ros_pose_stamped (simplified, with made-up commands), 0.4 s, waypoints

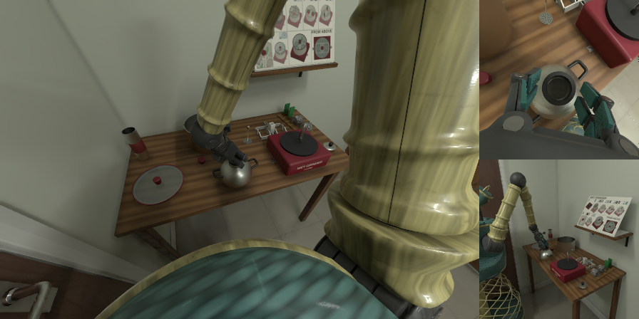R 537 -214 139, 25 -45 -86, -87 -50 1, 72. Camera 123 -35 602, 62 -30 -72, -44 -90 0
pose: {position: {x: 0.5369, y: -0.2135, z: 0.1395}, orientation: {x: 0.835, y: -0.481, z: 0.230, w: 0.139}}
gripper: {position: 0.0721}

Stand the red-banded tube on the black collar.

pose: {position: {x: 0.5705, y: -0.1761, z: 0.1717}, orientation: {x: 0.835, y: -0.481, z: 0.230, w: 0.137}}
